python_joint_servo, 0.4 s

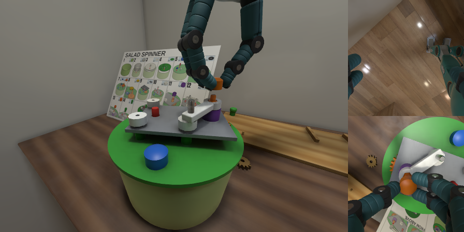R joints 91 62 -57 126 104 -98 0, 340 -139 199, 0 1 -100, 8 100 1, 13, tips 0 -15 145, 12 15 146, -12 15 146. L joints 90 128 -55 127 -56 101 -63, 233 419 302, 1 0 -100, -1 -100 0, 112, tips 0 65 146, 12 -64 147, -12 -64 147. Torso joints 478. Base. Head -18 24. Camera 196 -29 216, 87 -28 -41, -31 -95 0
right.servo_j([1.595, 1.083, -0.991, 2.197, 1.820, -1.714, -0.003])
right.gripper.move(0.013)
right.move_thumb(0.000, -0.015, 0.145)
right.move_index(0.012, 0.015, 0.146)
right.move_middle(-0.012, 0.015, 0.146)
left.servo_j([1.575, 2.228, -0.968, 2.210, -0.974, 1.761, -1.105])
left.gripper.move(0.112)
left.move_thumb(0.000, 0.065, 0.146)
left.move_index(0.012, -0.064, 0.147)
left.move_middle(-0.012, -0.064, 0.147)
torso.move(0.478)
base.move(0.000, 0.000, 0.000)
head.move(-0.316, 0.421)

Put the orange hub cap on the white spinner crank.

right.servo_j([1.575, 1.089, -0.987, 2.204, 1.816, -1.695, -0.009])
right.gripper.move(0.001)
right.move_thumb(0.000, -0.006, 0.141)
right.move_index(0.012, 0.006, 0.143)
right.move_middle(-0.012, 0.009, 0.145)
left.move_thumb(0.000, 0.066, 0.146)
left.move_middle(-0.012, -0.065, 0.147)
